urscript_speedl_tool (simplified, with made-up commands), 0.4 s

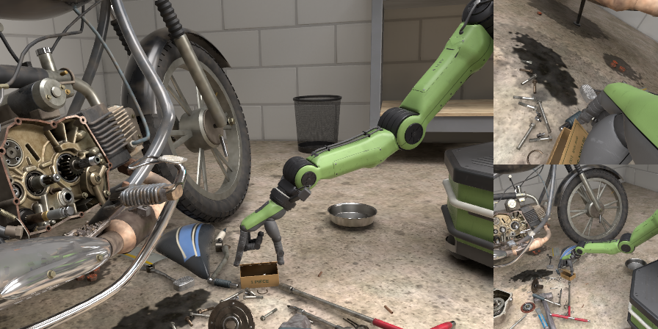R 8 457 972, 0 99 -15, -100 -1 -1, 59, tips 15 -3 125, 15 98 126, 6 44 72, -10 40 65. Camera 519, -1 23 97, 100 4 0

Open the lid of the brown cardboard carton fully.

speedl(in_tool([0.004, 0.000, 0.003, 0.00, 0.00, 0.00]), a=5)
rq_move(98)
set_thumb([0.000, -0.005, 0.000])
set_index([0.000, 0.000, 0.000])
set_middle([0.000, 0.000, 0.000])
set_ring([0.000, 0.003, 0.000])
